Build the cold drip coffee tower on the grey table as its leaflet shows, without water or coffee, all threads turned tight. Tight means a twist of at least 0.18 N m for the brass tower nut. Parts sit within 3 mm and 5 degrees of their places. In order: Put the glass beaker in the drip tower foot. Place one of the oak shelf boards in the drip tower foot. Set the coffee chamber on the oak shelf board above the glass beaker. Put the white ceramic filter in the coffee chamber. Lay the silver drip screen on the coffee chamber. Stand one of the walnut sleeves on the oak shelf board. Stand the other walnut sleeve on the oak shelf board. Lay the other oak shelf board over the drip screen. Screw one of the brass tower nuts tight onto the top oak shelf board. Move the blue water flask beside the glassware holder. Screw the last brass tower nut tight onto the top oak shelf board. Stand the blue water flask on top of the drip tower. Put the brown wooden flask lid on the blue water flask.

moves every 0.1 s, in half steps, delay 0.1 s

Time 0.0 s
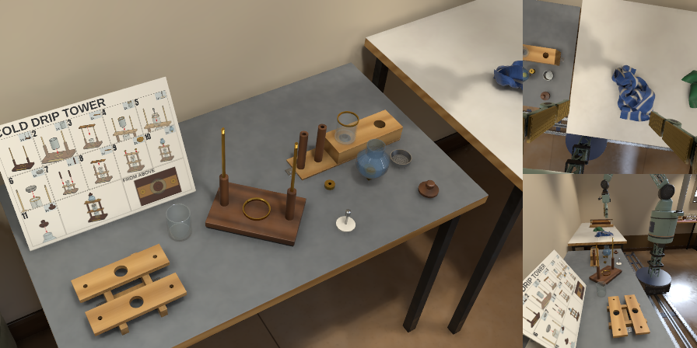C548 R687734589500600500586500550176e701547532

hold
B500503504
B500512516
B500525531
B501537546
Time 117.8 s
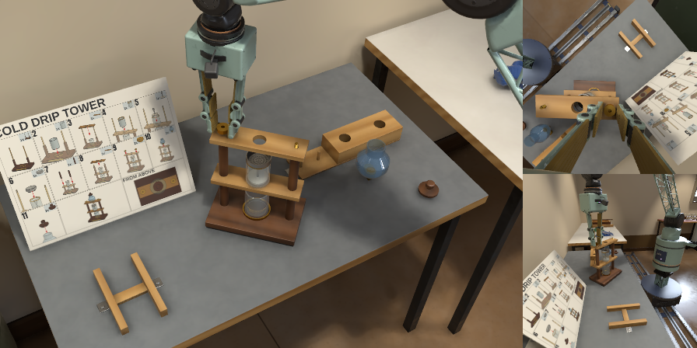C548 R485744509500600500404500527035e580614455

R499502503500418500500
R500502500500418500500
R500500500500424500500
R500500500500452500500
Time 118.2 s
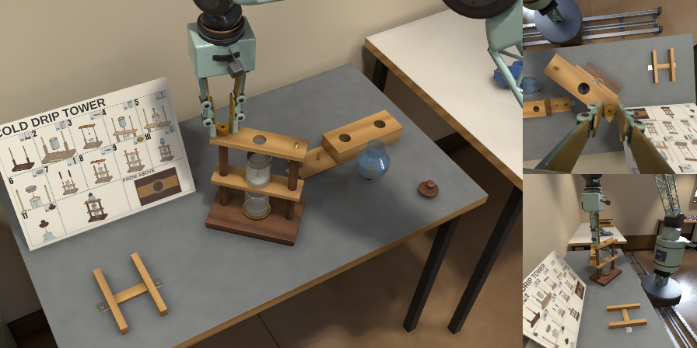C548 R485744509500600500406500466035e580615455

hold
hold
hold
R500500500500504500487
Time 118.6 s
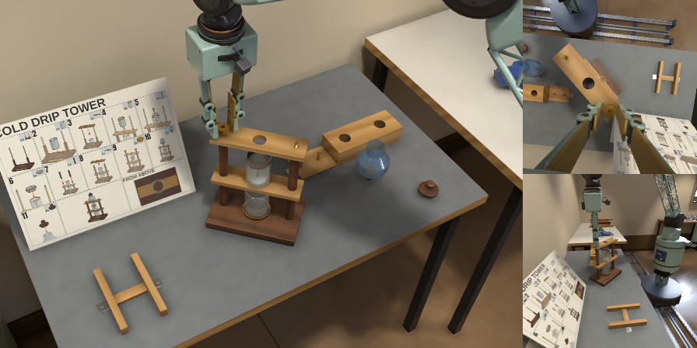C548 R485744509500600500412500453035e580615455

R500500500500512500500
R500500500500540500500
R500500500500568500500
R500500500500580500500
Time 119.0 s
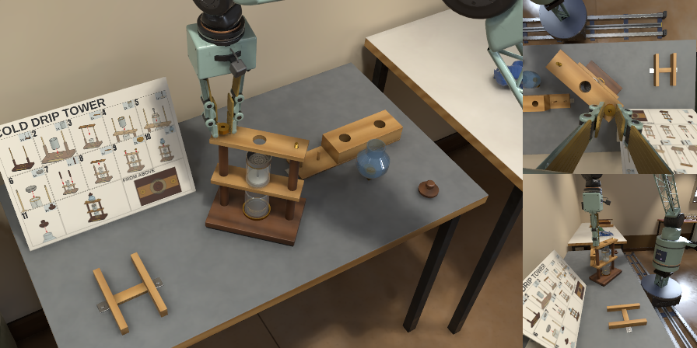C548 R485744509500600500404500473027e580615455

R500500500500582500500
R500500500500584500494
R500500500500584500500
R500500500500582500500
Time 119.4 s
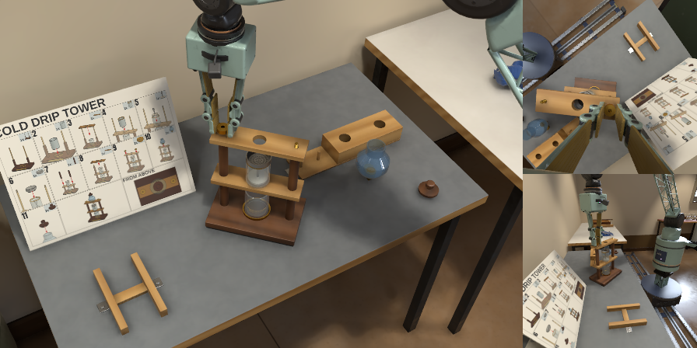C548 R485744509500600500406500535027e580615455

R500500500500582500500
R499500498500582500500
R499500498500582500500
R500500500500582500500
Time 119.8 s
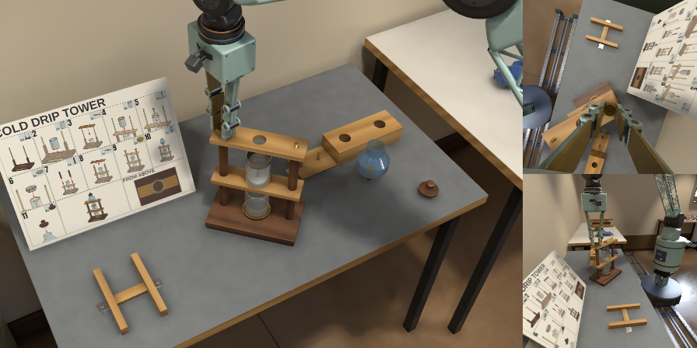C548 R485744509500600500444500583027e580614455

R500500500500582500500
R498500501500582500500
R498500501500582500500
R498500501501582502500
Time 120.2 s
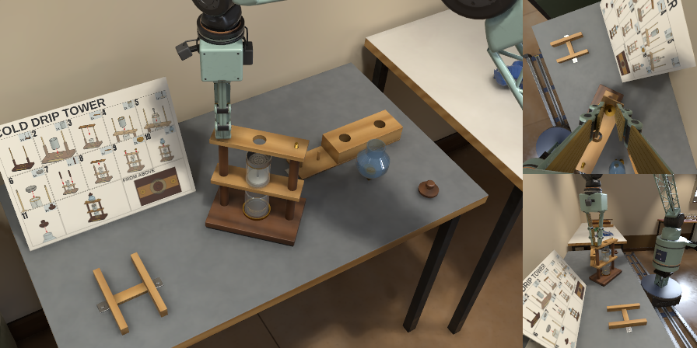C548 R485744509501600500503500600027e579615455

R498500501501582502500
R498500501500582500500
R498500501500584500500
R498500501501582502500
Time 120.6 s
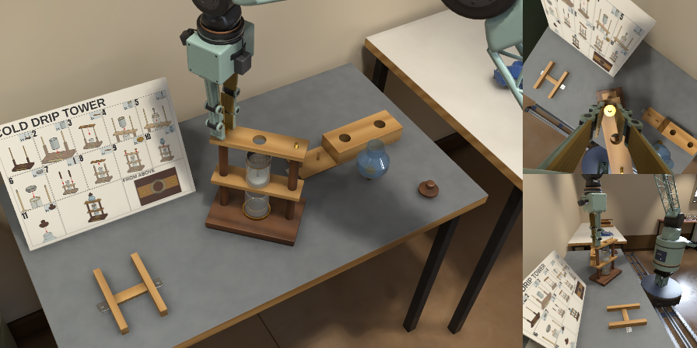C548 R485744509501600500561500580027e579615455

R498500501501582502500
R498500501500582500500
R498500501500582500500
R498500501501582502500
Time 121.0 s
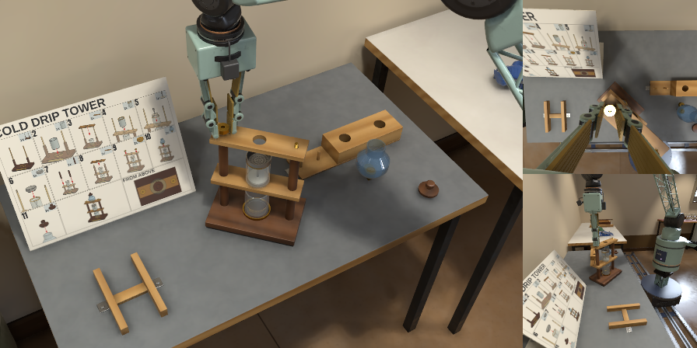C548 R485744509501600500596500529027e579615455

R500500500501582502500
R500500500500582500500
R501500502500582500500
R501500502500582500500
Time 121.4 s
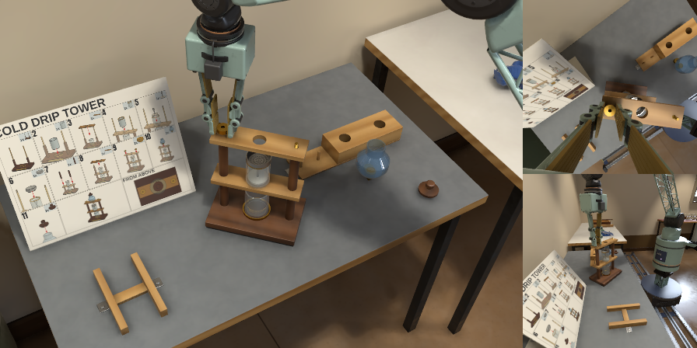C548 R485744509500600500595500468027e579615455

R501500502501584502500
R500500500501582502500
R500500500500582500500
R500498500500582500500
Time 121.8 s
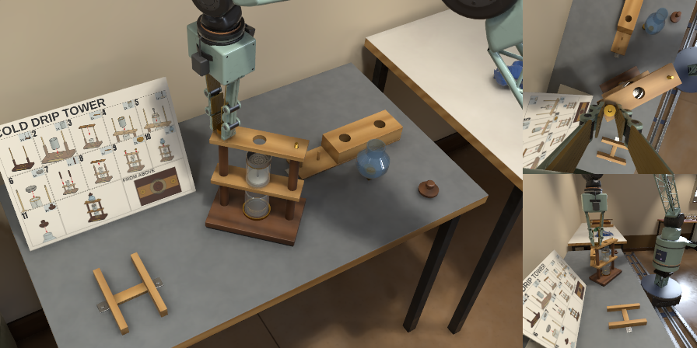C548 R485744509500600500558500419027e579614455

R501498502500582500500
R501498502500582500500
R500498500500582500500
R500498500500578500500
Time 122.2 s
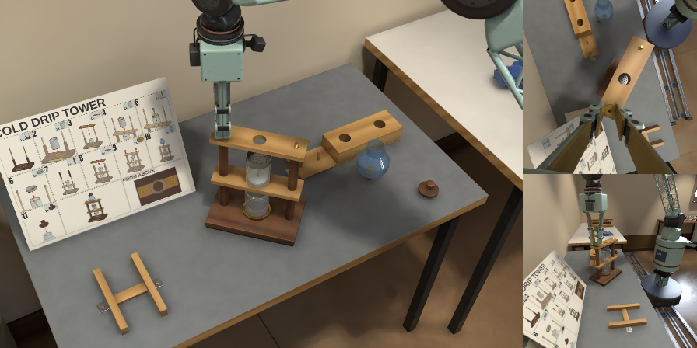C548 R485744509500600500500500400027e579615455

R500498500500548500500
hold
R500498500500502500500
hold
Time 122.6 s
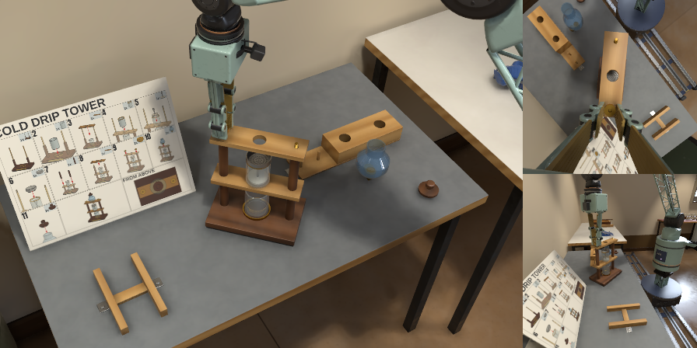C548 R485744509500600500471500404027e579615455

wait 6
R500496500500496500510
R500496500500488500508
R500496500500460500500
R500498500500432500500
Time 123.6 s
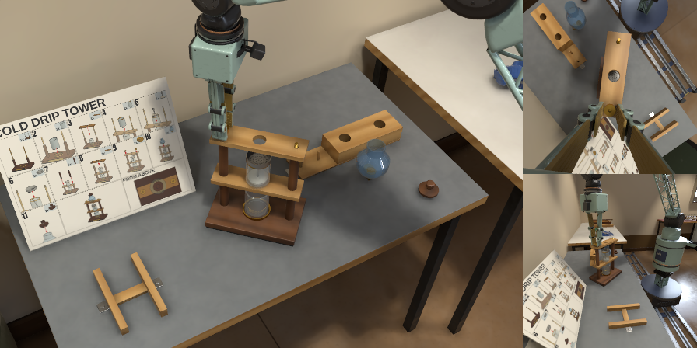C548 R485744509500600500478500402035e579615455

R500502500500420500500
R502502499500416500500
R502500499500416500500
R500500500500418500500
